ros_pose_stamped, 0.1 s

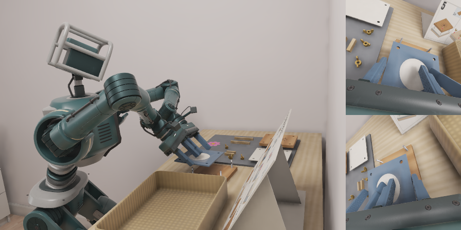R 444 -59 78, 67 1 -75, -37 -86 -34, 38. L 477 26 81, 67 -35 -65, -36 -92 13, 73. Base. Camera 563 -1142 493, -16 96 -22, 99 14 -9
right_pose: {position: {x: 0.4442, y: -0.0592, z: 0.0781}, orientation: {x: -0.903, y: 0.242, z: -0.342, w: 0.099}}
right_gripper: {position: 0.0378}
left_pose: {position: {x: 0.4772, y: 0.0262, z: 0.0810}, orientation: {x: 0.897, y: -0.140, z: 0.397, w: 0.134}}
left_gripper: {position: 0.0726}
base: {forward: 0.0000, left: 0.0000, turn_left: 0.000}

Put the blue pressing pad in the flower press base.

right_pose: {position: {x: 0.4447, y: -0.0559, z: 0.0798}, orientation: {x: -0.902, y: 0.240, z: -0.343, w: 0.107}}
right_gripper: {position: 0.0356}
left_pose: {position: {x: 0.4753, y: 0.0219, z: 0.0816}, orientation: {x: 0.897, y: -0.143, z: 0.394, w: 0.142}}
left_gripper: {position: 0.0703}
